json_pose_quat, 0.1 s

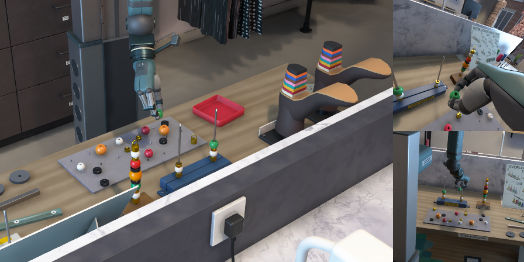R 542 -146 164, 24 24 -94, 71 -70 0, 8, tips 15 30 124, 16 63 125, 6 44 65. Base. Camera 1838 -828 1048, -72 44 -54, 50 86 4
{"arm": {"position": [0.542, -0.146, 0.164], "rotation": [0.067, -0.909, -0.379, -0.160], "gripper": 0.008, "thumb": [0.015, 0.030, 0.124], "index": [0.016, 0.063, 0.125], "middle": [0.006, 0.044, 0.065]}, "base": [0.000, 0.000, 0.000]}

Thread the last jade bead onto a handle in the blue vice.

{"arm": {"position": [0.588, -0.145, 0.199], "rotation": [0.069, -0.904, -0.391, -0.159], "gripper": 0.000, "thumb": [0.016, 0.042, 0.121], "index": [0.018, 0.052, 0.122], "middle": [0.006, 0.044, 0.063]}}
